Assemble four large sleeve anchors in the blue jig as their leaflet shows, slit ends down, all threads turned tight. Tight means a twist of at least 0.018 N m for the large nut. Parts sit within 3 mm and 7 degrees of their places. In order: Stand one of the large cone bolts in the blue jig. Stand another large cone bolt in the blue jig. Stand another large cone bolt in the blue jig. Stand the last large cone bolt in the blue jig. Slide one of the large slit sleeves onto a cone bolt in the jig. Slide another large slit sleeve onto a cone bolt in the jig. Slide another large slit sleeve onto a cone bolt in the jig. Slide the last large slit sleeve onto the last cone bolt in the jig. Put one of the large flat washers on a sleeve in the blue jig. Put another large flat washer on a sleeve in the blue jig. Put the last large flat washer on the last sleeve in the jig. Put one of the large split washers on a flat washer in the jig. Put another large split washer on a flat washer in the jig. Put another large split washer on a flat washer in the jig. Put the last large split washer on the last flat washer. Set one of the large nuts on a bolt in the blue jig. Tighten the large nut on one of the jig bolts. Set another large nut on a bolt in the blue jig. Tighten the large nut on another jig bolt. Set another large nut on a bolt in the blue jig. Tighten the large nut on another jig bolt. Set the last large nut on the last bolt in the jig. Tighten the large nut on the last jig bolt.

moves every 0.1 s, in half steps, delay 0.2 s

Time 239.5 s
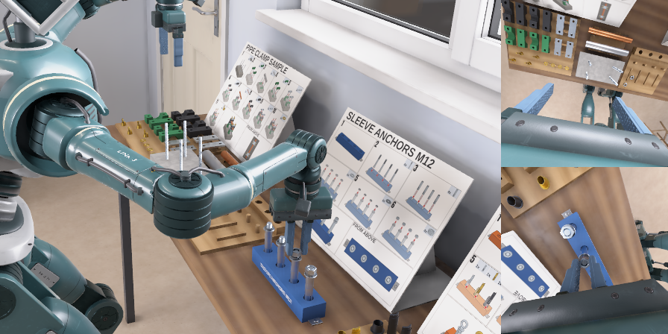C525 R533675526500600500400500503018e484620468 L457621664500600500541500409110e395592696

R500502500500622500500
R500502500498620500500
R500502500498620500500
R500502500498622500500
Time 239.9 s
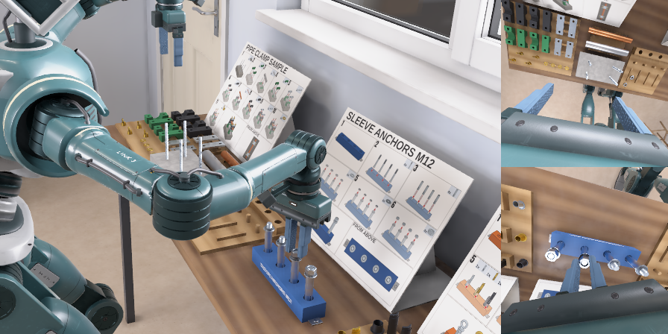C525 R533675525500600500438500578018e484621467 L457621664500600500541500409110e395592696

R500502500498622500500e500496500
R500502500498622500500
R500502500500622500500
R500502500500620498500
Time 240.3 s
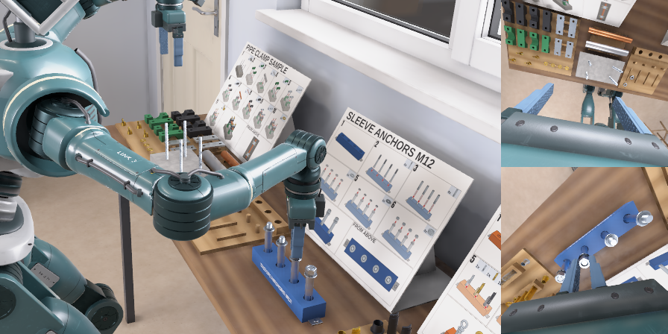C525 R533675526500600500520500598018e484621468 L457621664500600500541500409110e395591696

R500502500498620500500
R500502500498622500500
R500502500500622500500
R500502500500622498500
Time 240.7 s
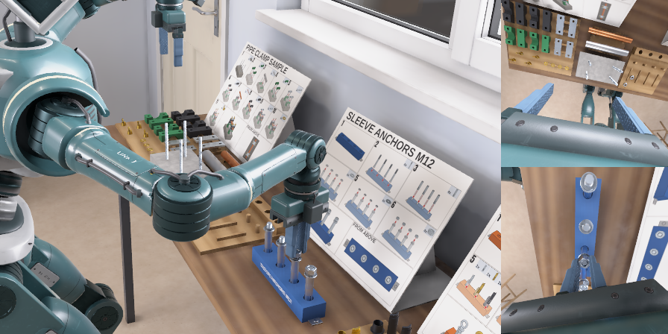C525 R533675526500600500588500548018e484622468 L457621664500600500541500409110e394592696

R500502500500622500500
R500502500498596500500e502496502
R500502500500548500500
hold
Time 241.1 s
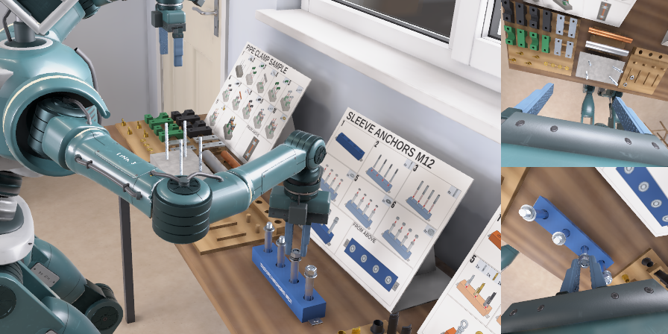C525 R533676526500600500595500469018e484622468 L457621664500600500541500409110e394592696

hold
hold
R500502500500500500510
R500502500500500500508
hold
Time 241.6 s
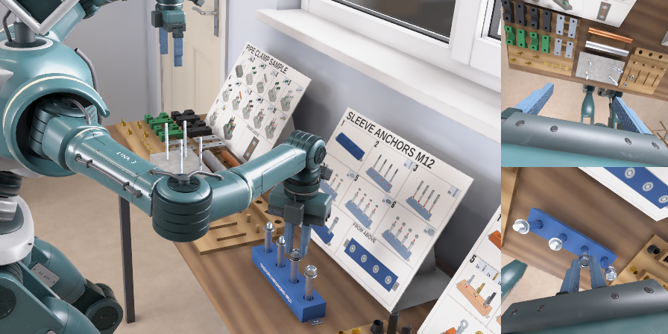C525 R533676526500600500593500463018e484621467 L457621664500600500541500409110e395592696

hold
R502500500500474500500
R502500500500428500500
R500500500500392500500
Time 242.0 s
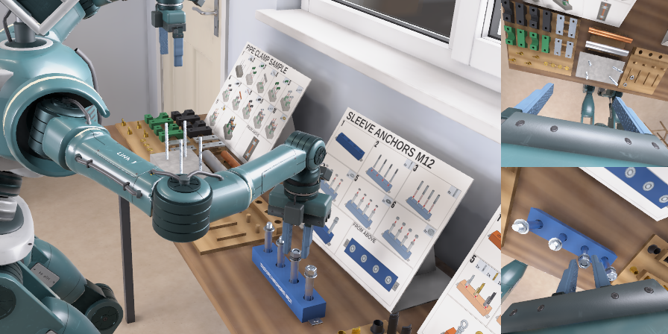C525 R533676526500600500594500465026e484622467 L457621664500600500541500409110e395592696

R500500500500380500500
R500500500500378500500
R500500500500378502500
R500498500502378502500
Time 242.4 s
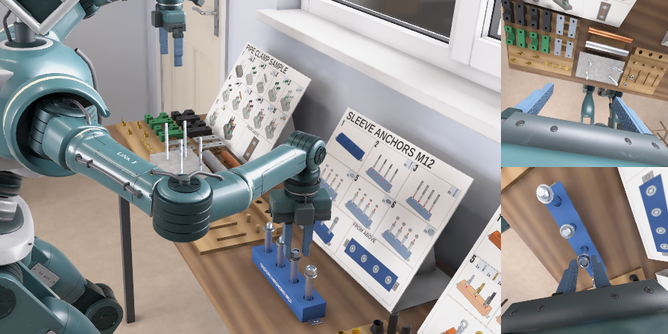C525 R533676525500600500592500538026e484622468 L457621664500600500541500409110e395592696

R500498500502380500500e500492498
R500500500502380500500
R500500500500378500500
R500500500500378500500
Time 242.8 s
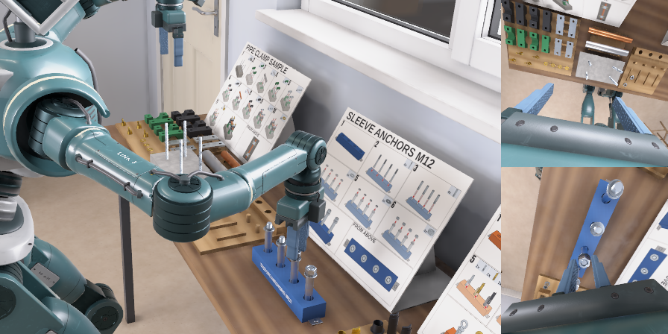C525 R533676525500600500530500595026e484621467 L457621664500600500541500409110e395592696

R500500500502378500500
R500500500502380500500
R500500500500380500500
R500500500500378500500
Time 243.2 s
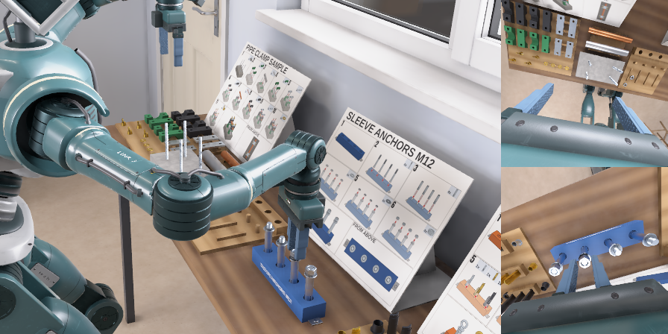C525 R533676525500600500446500584026e484621467 L457621664500600500541500409110e395592696

R500500500500378502500e502494502
R500500500500378502500
R500500500502378500500
R500500500502380500500
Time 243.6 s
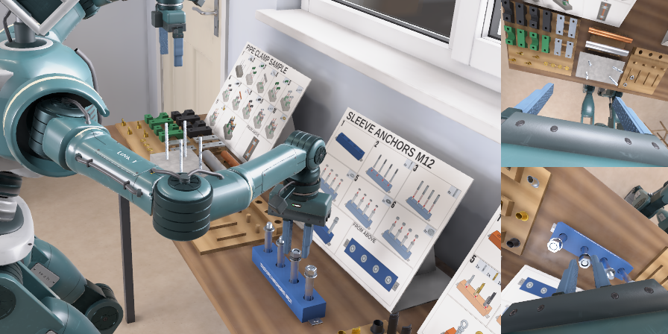C525 R533676525500600500401500513026e484620468 L457621664500600500541500409110e395592696

R500500500500378500500
R500498502500378502500
R500500502500378502500e502492502
R500500500502378500500
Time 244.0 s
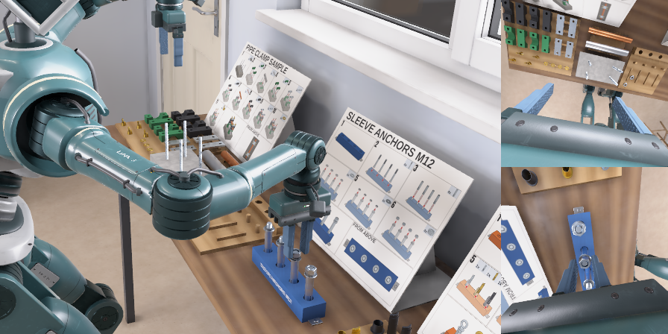C525 R533676525500600500426500432026e484620468 L457621664500600500541500409110e395592696

R500500498502380500500
R500500498500404500500
R500500500500450500500
hold
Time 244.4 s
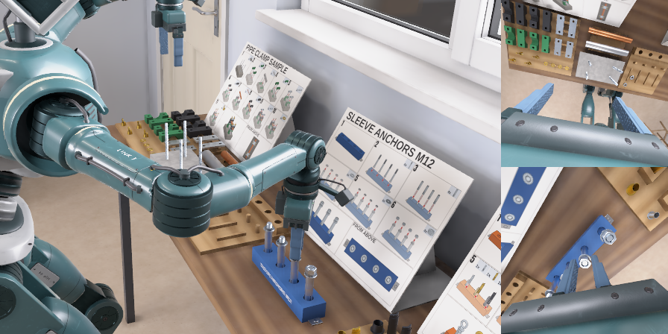C525 R533676525500600500503500400026e484619467 L457621664500600500541500409110e395592696

hold
hold
R500500500500502500474
hold
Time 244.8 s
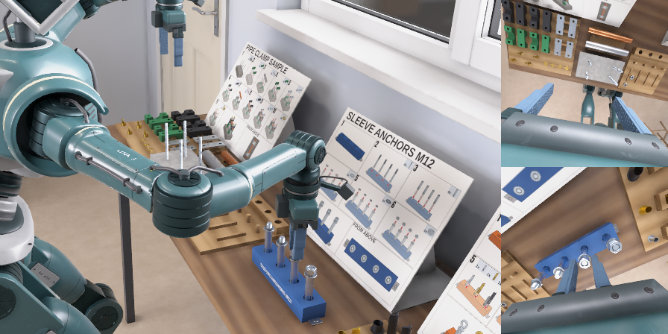C525 R533676526500600500516500401026e484619467 L457621664500600500541500409110e395592696

hold
hold
R500500500498526500500
R500500500498572500500
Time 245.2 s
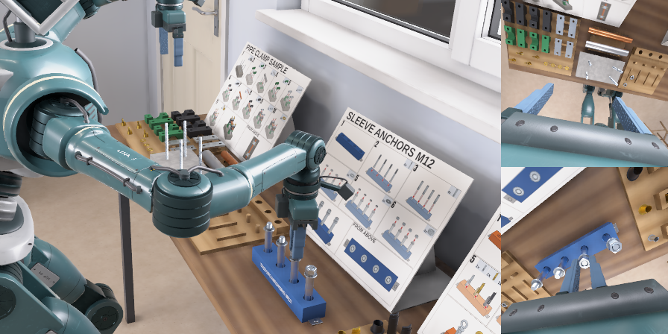C525 R533676526500600500515500401018e484619467 L457621664500600500541500409110e395592696

R500500500500606500500
R500500500500618500500
R500500500500620500500
R500500500498622500500
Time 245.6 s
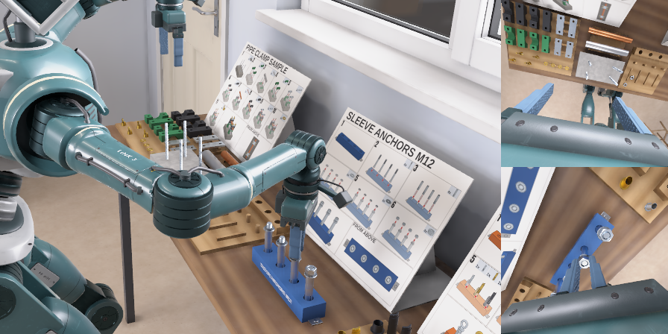C525 R533676526500600500452500412018e484620467 L457621664500600500541500409110e395592696

R500500500500622500500e500498500
R500500500500622500500
R500500500500622500500
R500500500498622500500
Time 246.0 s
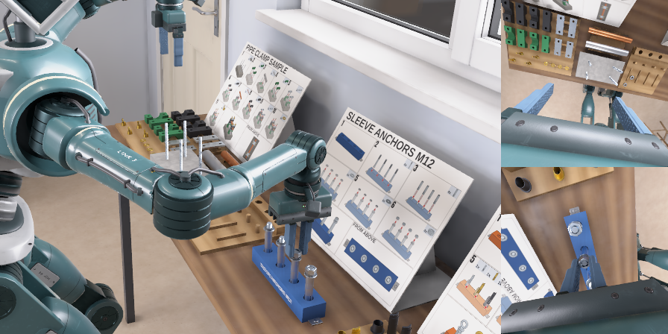C525 R533676526500600500402500481018e484620467 L457621664500600500541500409110e395591696

R500500500498622500500
R500502500498620498500
R500502500498620498500e500494498
R500502500498620500500
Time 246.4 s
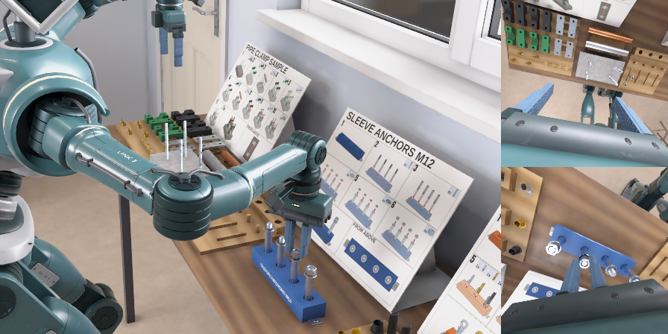C525 R533676526500600500422500563018e484621468 L457621664500600500541500409110e394591696

R500502498500622500500
R500502500500622498500
R500502500498622498500
R500502500498620500500
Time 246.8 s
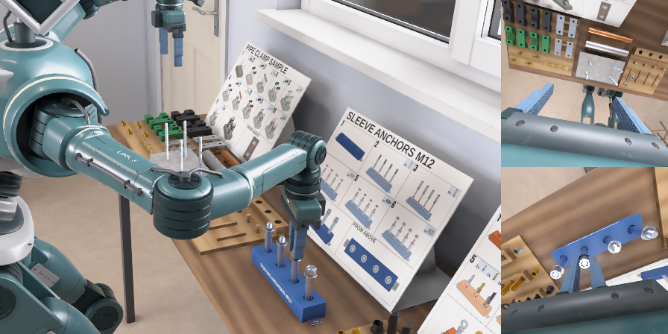C525 R533676526500600500498500600018e484621467 L457621664500600500541500409110e395592696

R502502500498620500500
R502502498500620500500
R500502498500622500500
R500502500498622498500
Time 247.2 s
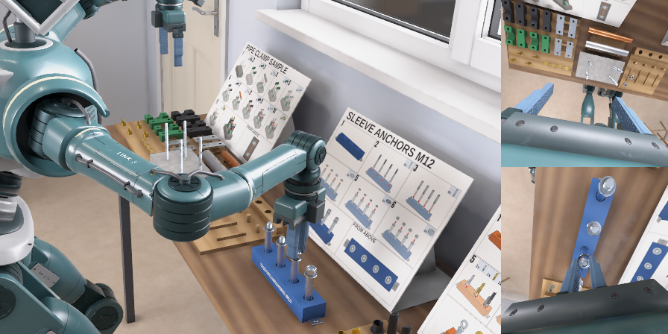C525 R533676526500600500575500566018e484622468 L457621664500600500541500409110e395592696

R500502500498622500500e502494502
R500502500498622500500
R500502498498596500500
R500502500498550500500
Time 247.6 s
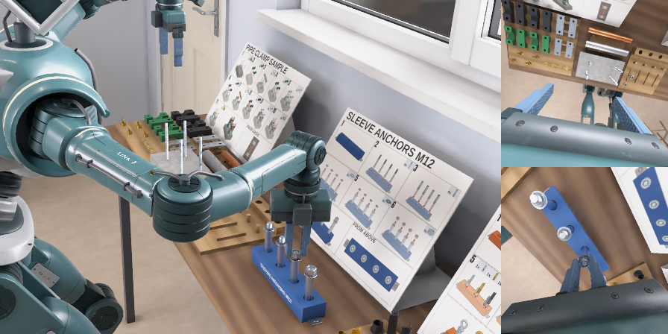C525 R533676526500600500599500485018e484621467 L457621664500600500541500409110e395592696

hold
hold
R500502498500500500500
hold
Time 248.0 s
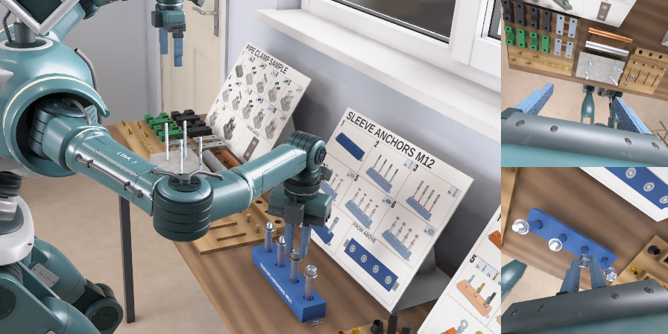C525 R533676526500600500593500464018e484621468 L457621664500600500541500409110e395592696

hold
hold
R500502500500500500510
R500502500500500500508
hold
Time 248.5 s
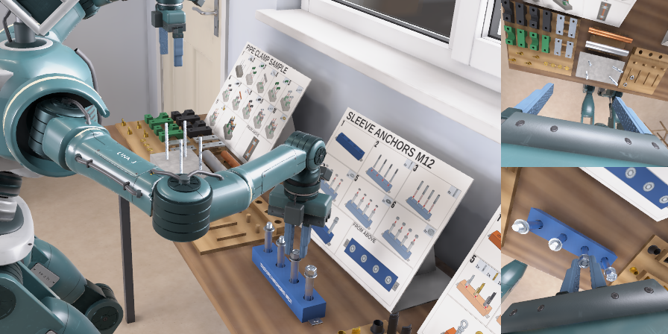C525 R533676526500600500593500464020e484621467 L457621664500600500541500409110e395592696

hold
R500498500500474500500
R502498500500430500500
R502500500500396500500
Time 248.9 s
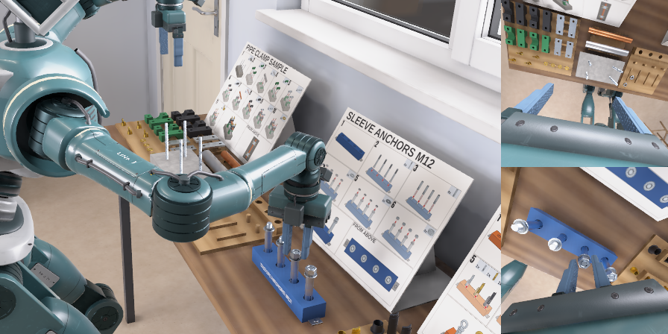C525 R533676526500600500594500465026e484621467 L457621664500600500541500409110e395592696

R500500500500386500500
R500500500500384500500
R500500500500384500500
R500500500500382502500
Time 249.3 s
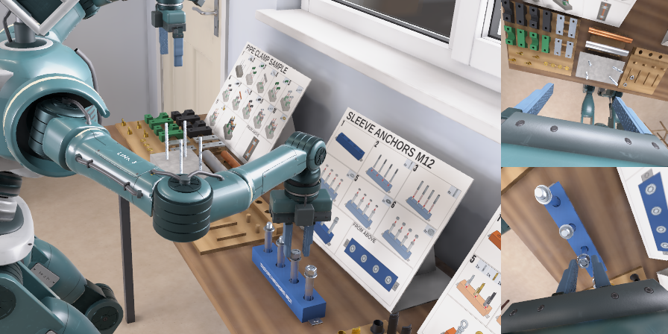C525 R533676526500600500593500536026e484622468 L457621664500600500541500409110e395592696

R500500500502384502500
R500500500502384500500e500492498
R500500500502384500500
R500498500500384500500
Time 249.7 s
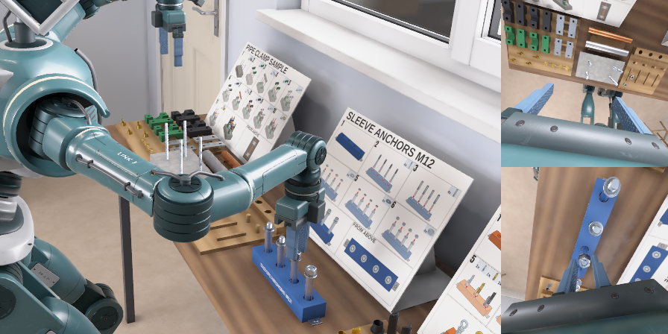C525 R533676526500600500536500593026e484621468 L457621664500600500541500409110e395592696

R500500500500384500500
R500500500502384500500
R500500500502384500500
R500500500500384500500
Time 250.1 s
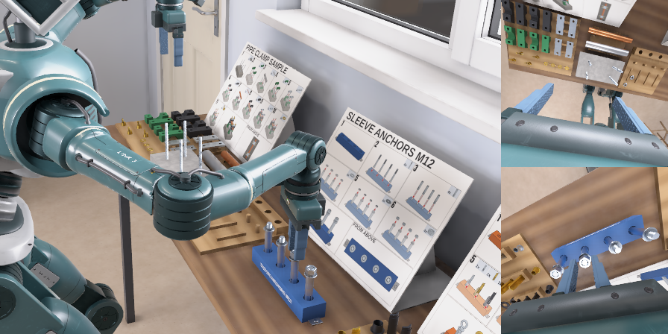C525 R533676526500600500455500589026e484621467 L457621664500600500541500409110e395592696

R500500500500382500500
R500500500500384502500e502492502
R500500500500384502500
R500498500502384500500
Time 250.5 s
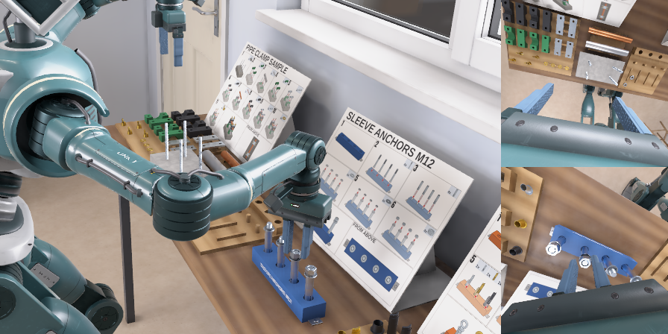C525 R533676526500600500403500526026e484620467 L457621664500600500541500409110e395592696

R500500500502384500500
R500500500500410500500
R500500500500452500500
hold
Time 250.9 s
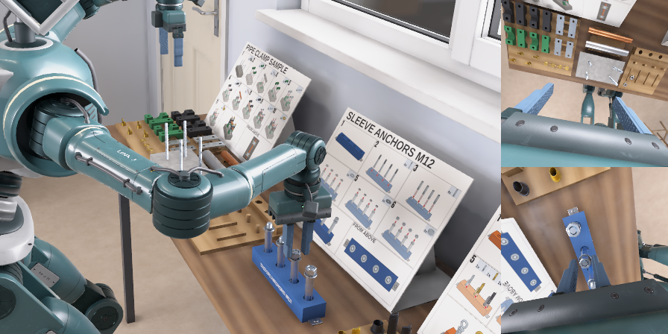C525 R533676525500600500415501447026e484620467 L457621664500600500541500409110e395592696

hold
hold
R500500500500500500474
hold
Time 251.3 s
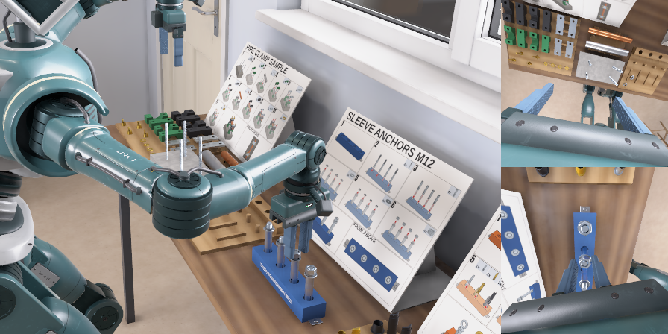C525 R533676525500600500422501437026e484620467 L457621664500600500541500409110e395592696

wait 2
R500504500
R500508500
R500512500498526500500
R500512500498570502500
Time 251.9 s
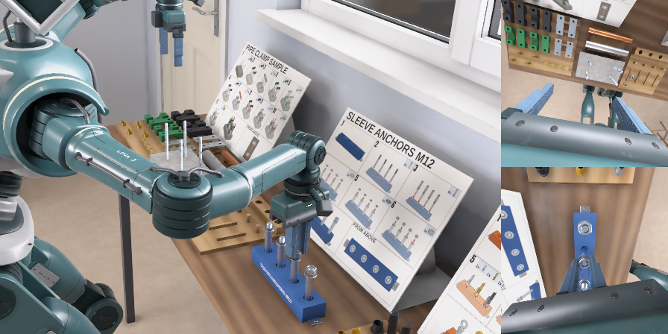C525 R533676525501600500423501437018e484620467 L457621664500600500541500409110e395592696

R500512500500602502500
R500512500500616500500
R500512500500618500500
R500512500498616500500e500498500
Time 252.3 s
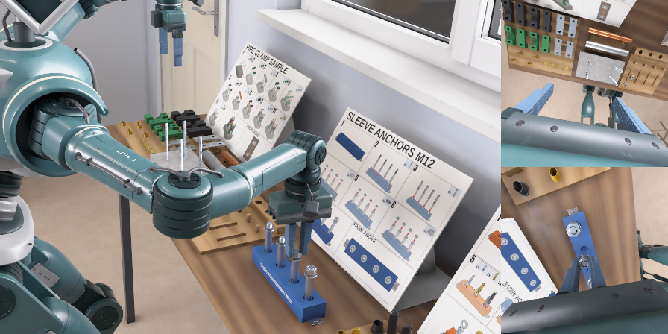C525 R533676526500600500401500484018e484621468 L457621664501600500541500409110e395592696

R500512500498618500500
R500512500498618500500
R500514498500618500500
R500514498500618500500
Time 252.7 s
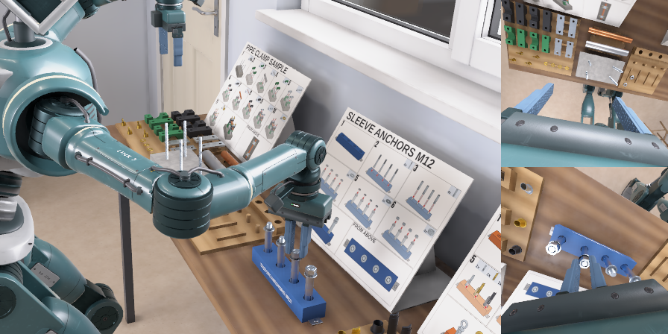C525 R533676526500600500422500563018e484621468 L457621664501600500541500409110e394592696

R500514498498618500500
R500514498498618500500
R500514498498620500500
R500514498498618502500
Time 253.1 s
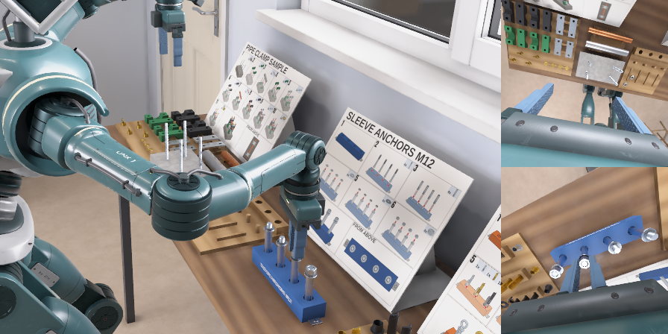C525 R533676526501600500494500600018e484621468 L457621664501600500541500409110e394592696

R500514498498618502500e502498502
R500514498498618500500
R500514498500618500500
R500514498500620500500
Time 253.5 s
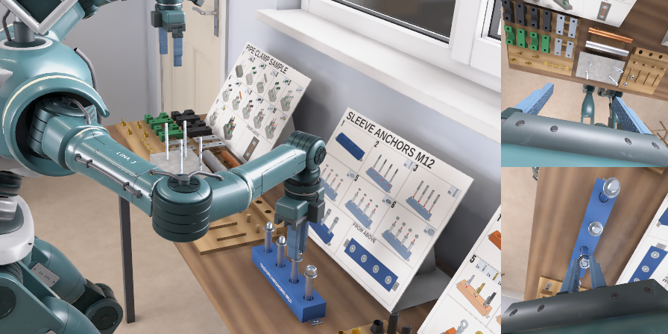C525 R533676526500600500570500571018e484621468 L457621664501600500541500409110e395592696

R500514498498618502500
R500514498498618502500
R500514498498594502500
R500514498500550502500
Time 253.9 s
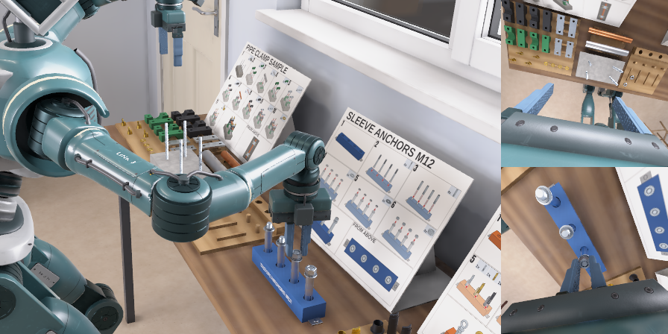C525 R533676526501600500600499496018e484622468 L457621664501600500541500409110e395592696

hold
R498514498
hold
R498514498498500500510
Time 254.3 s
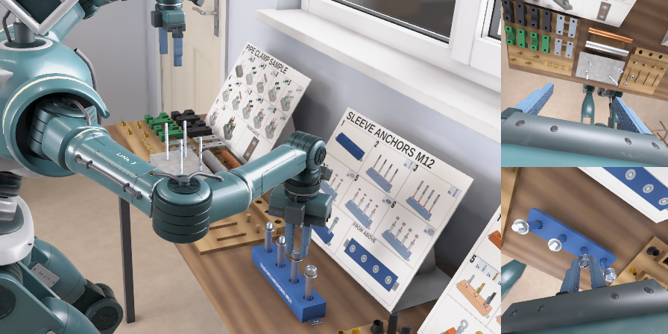C525 R533676526500600501593500464018e484622468 L457621664501600500541500409110e395592696

hold
hold
hold
R500490500
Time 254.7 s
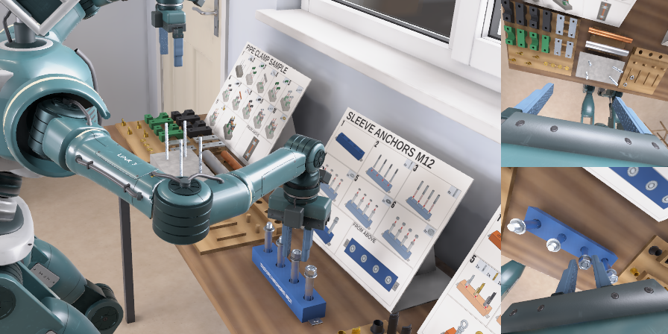C525 R533678525500600500593500464028e484623468 L457621664500600500541500409110e395592696

R500478500
R498460502502494502500
R496446509500482502500
R486452525500458500500
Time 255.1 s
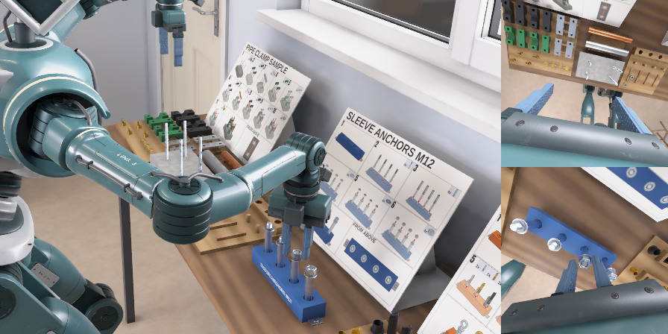C525 R533675526500600500594500465028e484622468 L457621664500600500541500409110e395592696

R471472552500428500500
R458494569500406500500e521498527
R455506574500396500500e522502529
R455512574502396502500e522504530
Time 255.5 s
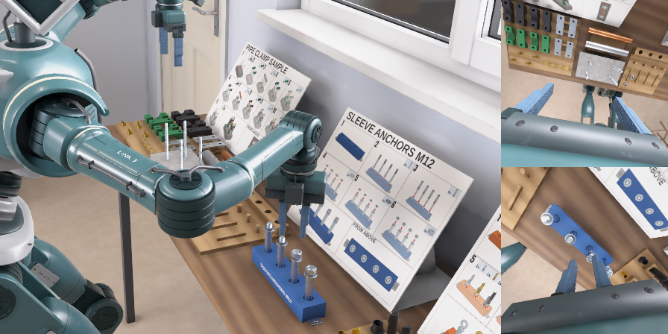C525 R528667533500600500600500502028e487620471 L457621664500600500541500409110e395592696

R455516574500396502500
R455516576500396500500
R455518574500396500500
R457520573502396502500
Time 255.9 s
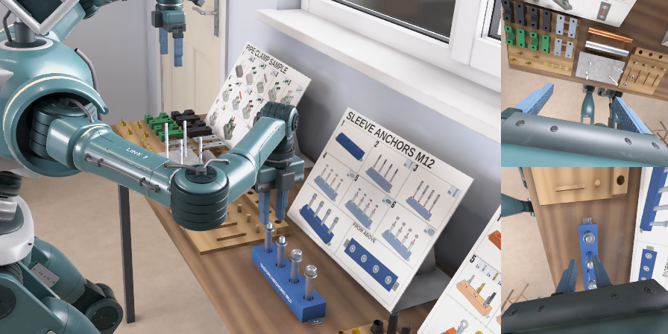C525 R518669548500600500571500570028e492622479 L457621664500600500541500409110e395592696

R457520573502396502500
R455522574500394502500
R455522574500396500500
R456522571502396500500e520504561
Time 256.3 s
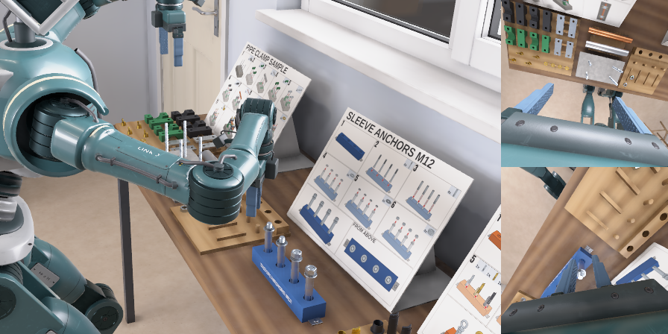C525 R509673563500600500503500600028e497625491 L457621664500600500541500409110e395592696

R456524571502396502500
R456524571500396502500
R457526573500396502500
R457526573502394500500
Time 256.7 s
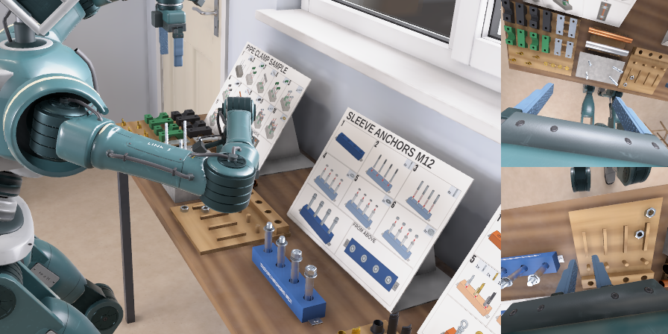C525 R499678578500600500434500575028e501627504 L457621664500600500541500409110e395592696

R456526571502394500500
R456528569502396502500
R458530569500396502500
R464530560500410500500
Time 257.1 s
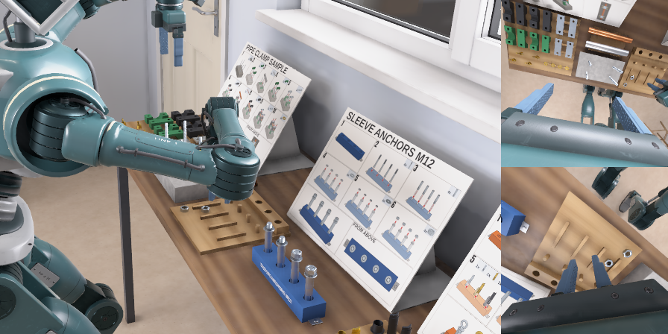C525 R489683593500600500400500508028e501629520 L457621664500600500541500409110e395592696

R474526544502432500500
R486518523502460500500
R496508509500482500500
hold
